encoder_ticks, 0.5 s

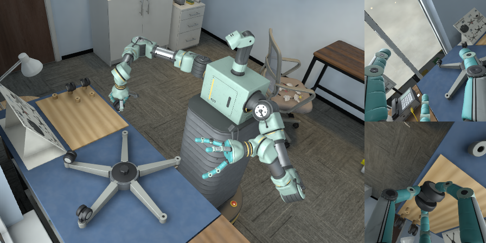R joints 95 67 -97 109 128 -123 81, 417 -426 126, -10 -21 -97, 99 5 -12, 39, tips 0 -19 144, 28 15 146, -28 15 146. L joints 25 54 7 144 -144 71 -85, 477 248 367, 88 -47 -8, -47 -88 -4, 142, tips 0 82 147, 71 -41 147, -71 -41 147. Torso joints 338. Base. Camera 1095 681 1172, -55 -51 -66, -75 65 12
3128,2806,941,3288,3510,647,2971,39,0,-19,144,28,15,146,-28,15,146,2327,2658,2130,3689,415,2851,1085,142,0,82,147,71,-41,147,-71,-41,147,338,0,0,2048

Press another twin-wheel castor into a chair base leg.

3095,2714,996,3354,3595,648,2715,24,0,2,133,-5,-2,127,5,-1,127,2326,2658,2130,3689,415,2851,1084,142,0,82,147,71,-41,147,-71,-41,147,338,0,0,2048
